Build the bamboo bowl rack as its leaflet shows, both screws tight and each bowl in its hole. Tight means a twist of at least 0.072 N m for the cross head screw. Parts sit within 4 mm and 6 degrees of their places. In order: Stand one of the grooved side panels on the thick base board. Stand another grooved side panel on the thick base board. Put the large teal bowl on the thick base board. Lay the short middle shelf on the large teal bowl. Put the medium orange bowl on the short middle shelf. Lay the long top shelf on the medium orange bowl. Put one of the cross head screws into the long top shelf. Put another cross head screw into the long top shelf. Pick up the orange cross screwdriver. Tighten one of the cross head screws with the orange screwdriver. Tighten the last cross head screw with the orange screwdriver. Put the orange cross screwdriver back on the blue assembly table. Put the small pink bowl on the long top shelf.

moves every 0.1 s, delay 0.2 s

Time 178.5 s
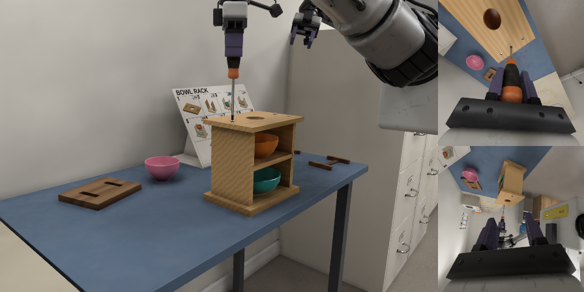C515 R571486569469574440595521476050e659487592 L508499465500600500490500401029e499447384

L501504500500557501500e492514501
L501504500500557501500e492514501
L500504500500557500500e493513501
L500504500500557500500e494512501
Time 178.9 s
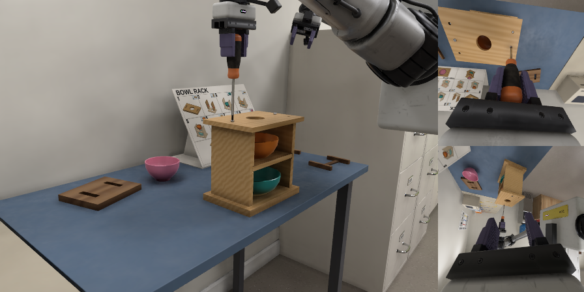C515 R571486569469574440595521476050e659487592 L508499465500600500420500440029e496452384

L500504500500557500500e494513501
L500504500500557500500e494512501
L500504500500557500500
L501504499501556501500e496509500
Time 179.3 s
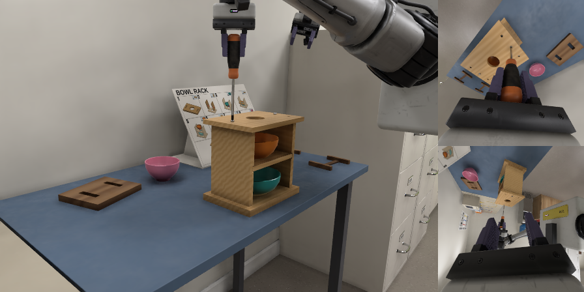C515 R571486569469574440595521476050e659487592 L508499465500600500400500508029e494457385

L501504499501556501500e497507499
L500504500500557500500e497507500
L499504500500557500500e496511502
L500504500500557500500e495512501
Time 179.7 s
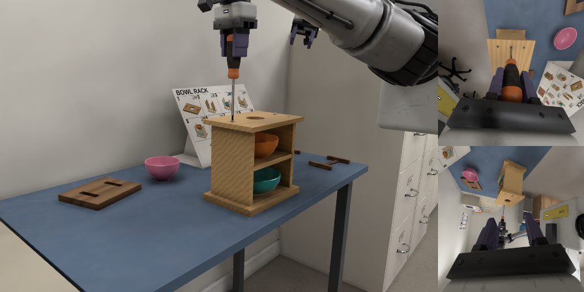C515 R571486569469574440595521476050e659487592 L508499465500600500447500585029e492460385

L501504499501557501500e495512501
L501504499501557501500e496511502
L500504500500557500500e495513501
L499504500500558500500e496512502
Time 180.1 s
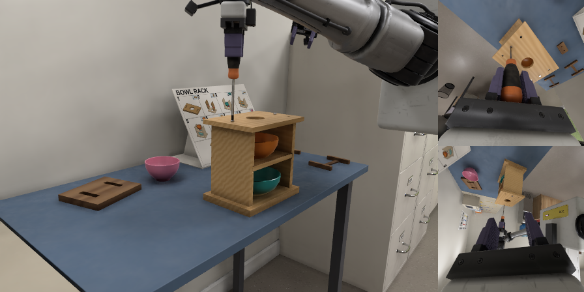C515 R571486569469574440595521476050e659487592 L508499465500600500526500596029e490464386

L500504500500557500500e496511501
L500504500500553500500e496510500
L500504500500534500500
hold
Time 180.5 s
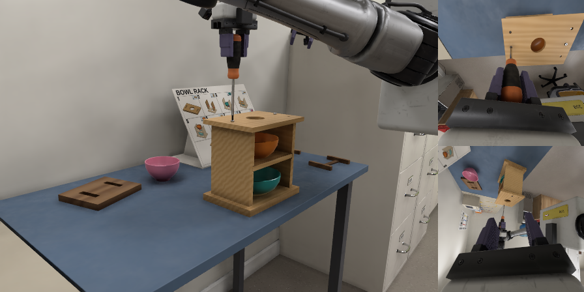C515 R571486569469574440595521476050e659487592 L508499465500600500589500546029e489468387

L500504500500503500500
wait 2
L500499500
L500495500500497500500
L500494500500478500500
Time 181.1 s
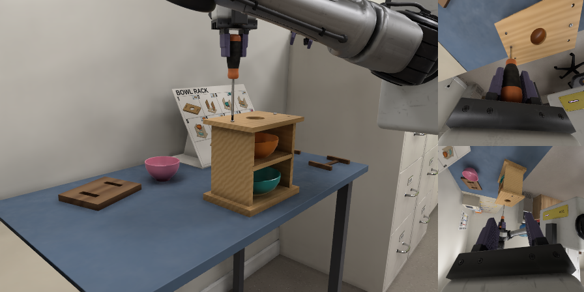C515 R571486569469574440595521476050e659487592 L508499465500600500596500527029e488469387

L500497500500456500500e504489497
L500499500500446500500
L502499500500445501500
L500500500500444500500e504490498
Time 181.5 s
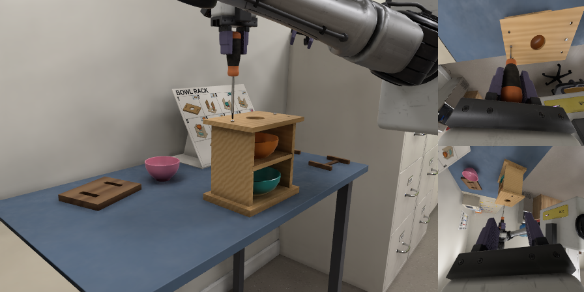C515 R571486569469574440595521476050e659487592 L508498465500600500582500557029e489467387

L500500501500444500500
L500499500500444500500
L500500500500444500500e505490498
L500500500500444500500
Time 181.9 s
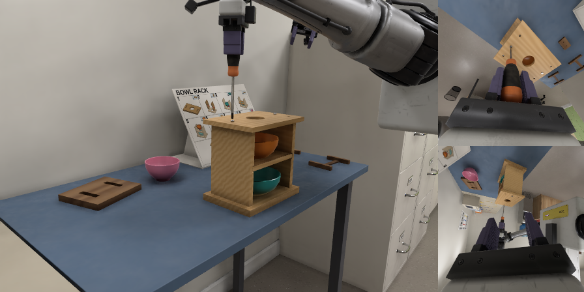C515 R571486569469574440595521476050e659487592 L508498465500600500524500597029e491463386

L500499500500444500500e505489498
L500499501500444500500
L500500500500445500500e506488498
L500500500500445500500
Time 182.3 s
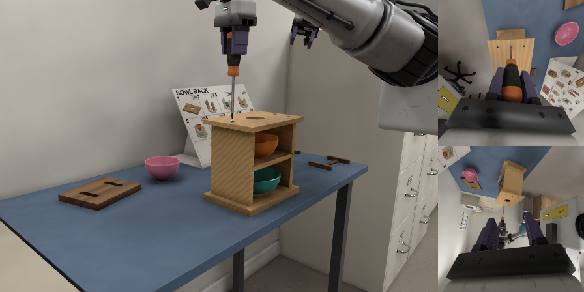C515 R571486569469574440595521476050e659487592 L508498465500600500436500577029e493459385

L500500500500444500500e506488498
L499500501500444500500
L499499500500444500500e507488498
L498499500500444499500
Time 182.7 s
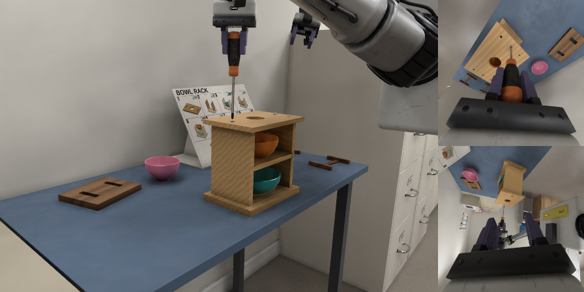C515 R571486569469574440595521476050e659487592 L508498465500600500400500506029e495454384

L500500500500444500500e508487498
L500500500500444500500
L500499499500444500500e509485498
L500500500500444500500
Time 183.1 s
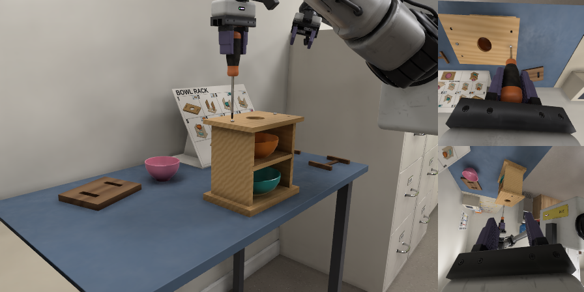C515 R571486569469574440595521476050e659487592 L507498465500600500428500430029e498449384

L500500499500444500500e510485500
L500500499500444500500e507491499
L500500500500448500500e503497499
L500504500500467500500
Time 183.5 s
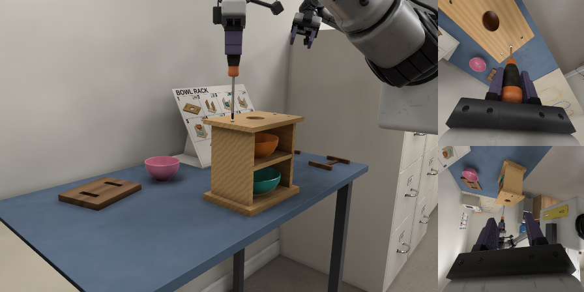C515 R571486569469574440595521476050e659487592 L508498465500600500503500400029e502443384

L500508500500492500500
L500506500500521500500
L500505500500544500500
L501505500500555501500e490515500
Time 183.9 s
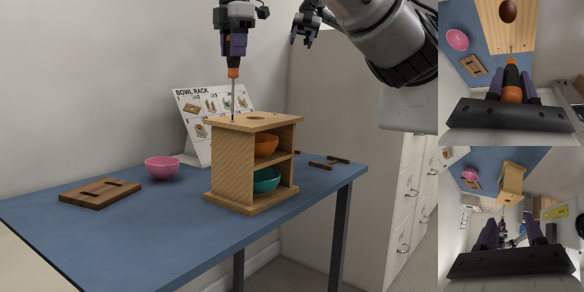C515 R571486569469574440595521476050e659487592 L507499465500600500550500414029e502442384

L500504500500557500500e491513500
L500504500500557500500e491514500
L500504500500557500500e492514500
L500504500500557500500e492514500
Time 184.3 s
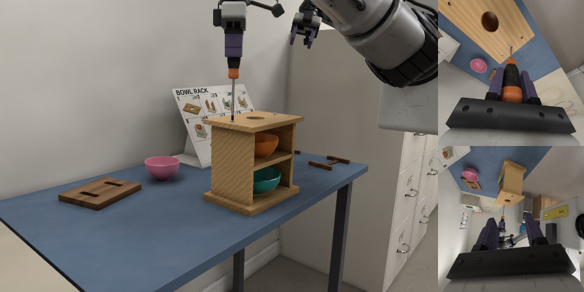C515 R571486569469574440595521476050e659487592 L508499465500600500480500402029e499448384

L500504500500557500500e492514501
L500504500500557500500e492514501
L501504500500557501500e493513501
L501504500500557501500e494512501
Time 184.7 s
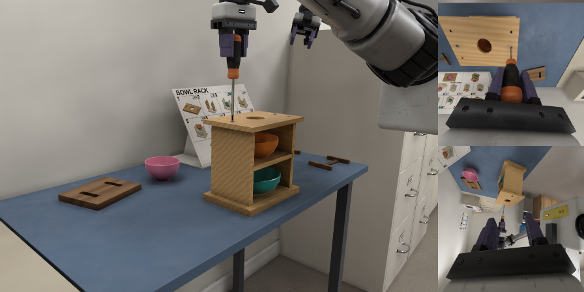C515 R571486569469574440595521476050e659487592 L508499465500600500414500449029e495453384

L500504500500557500500e494512500
L500504500500557500500e494513500
L499504499501556500500e496510500
L499504499501557500500e497508499
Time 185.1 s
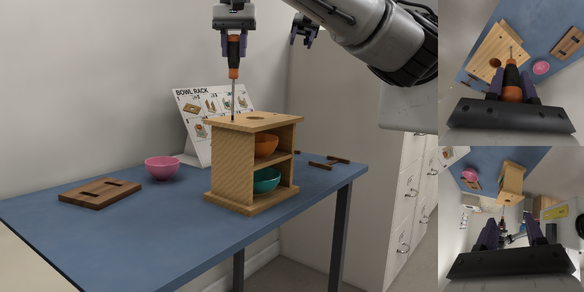C515 R571486569469574440595521476050e659487592 L508499465500600500404500529029e493458385

L501504499501557501500e497508500
L501504500500557501500e496509502
L501504500500557501500e495511502
L500504500500557500500e495512501
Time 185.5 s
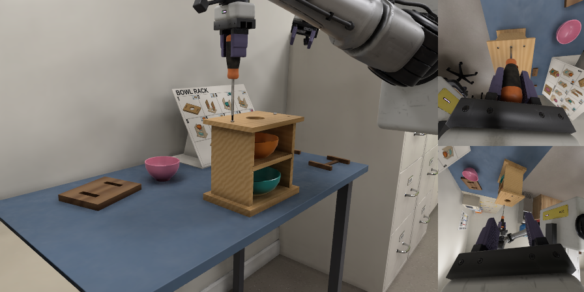C515 R571486569469574440595521476050e659487592 L508499465501600500447500585029e492461385

L500504500500557500500e495512500
L500504500500557500500e495512500
L499504499501558500500e497510501
L500504499501558500500
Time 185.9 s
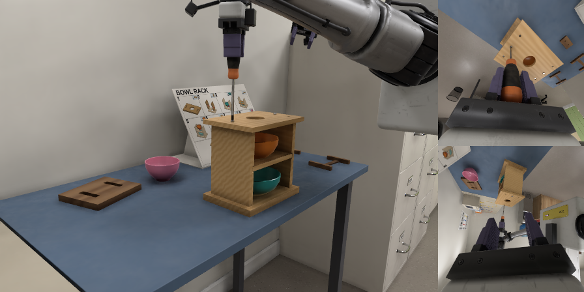C515 R571486569469574440595521476050e659487592 L508499465500600500536500593029e490465386

L500504500500553500500
L500504500500534500500
L500504500500514500500
hold
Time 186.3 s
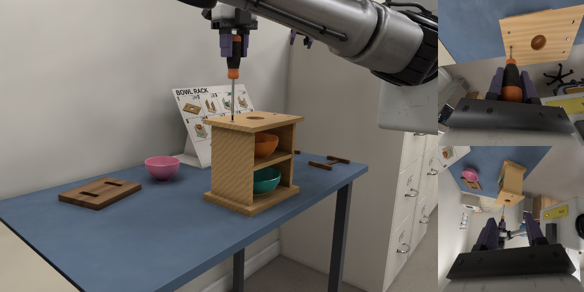C515 R571486569469574440595521476050e659487592 L508499465500600500589500546029e488469387

hold
R495502495 L502500502500499501500
R489504488 L501496504501496500500
R480507478 L505491512505490500500
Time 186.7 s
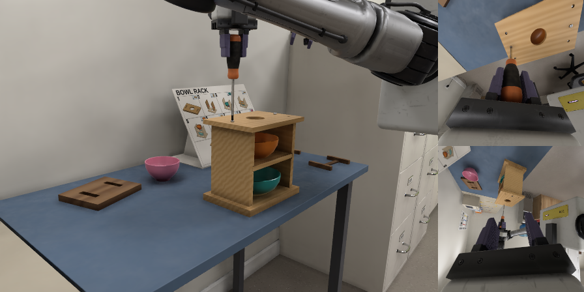C515 R571486569469574440595521476050e659487592 L508499465500600500596500528029e488470387

R472509470 L508487524510483499500e502488510
R466511463 L514490539513476499500
R462513459 L517494550515472498500
R461514457 L518501555518470496500
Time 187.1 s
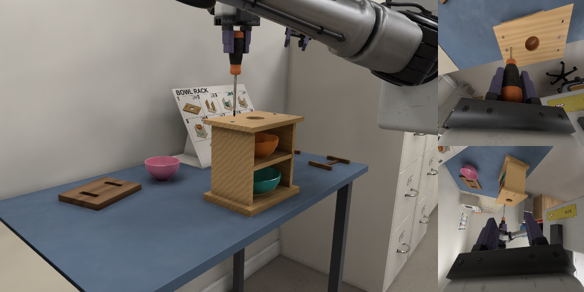C515 R563489560469574440595521476050e652487592 L510496470500600506591498542029e488467390

R461514457 L520506556519469495500e500495533
R461513456 L519513552519469493500e500498531
R461513457 L517518546518472492500e499504528
R464512461 L512520534515479493500e498508520
